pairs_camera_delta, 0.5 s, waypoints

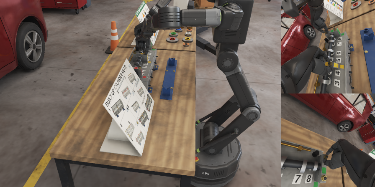R -2 -372 1795, 1 84 55, -89 -24 39, 8, tips 15 30 125, 15 64 126, 6 43 72, -10 41 63, -22 39 57. L 28 -262 1624, 2 84 54, 37 50 -78, 9, tips 15 -30 125, 15 -64 126, 7 -44 70, -10 -41 64, -22 -39 57. Base. Camera 860, -1 -84 -55

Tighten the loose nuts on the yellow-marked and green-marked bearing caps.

R: position x=-1 y=+1 z=-1 rotation rx=-0.9 ry=-33.4 rz=-21.9 grip=+1 thumb thumb_x=+0 thumb_y=+0 thumb_z=+0 index index_x=+0 index_y=+0 index_z=+0 middle middle_x=+0 middle_y=+0 middle_z=+3 ring ring_x=+0 ring_y=-1 ring_z=+2 little little_x=+1 little_y=+0 little_z=+2 | L: position x=+0 y=+0 z=+0 rotation rx=-0.3 ry=-33.7 rz=-21.7 grip=+1 thumb thumb_x=+0 thumb_y=+0 thumb_z=+0 index index_x=+0 index_y=-1 index_z=+0 middle middle_x=+0 middle_y=+0 middle_z=+4 ring ring_x=+0 ring_y=+0 ring_z=+2 little little_x=+1 little_y=+1 little_z=+3 | base forward=+0 left=+0 turn_left=+0.0
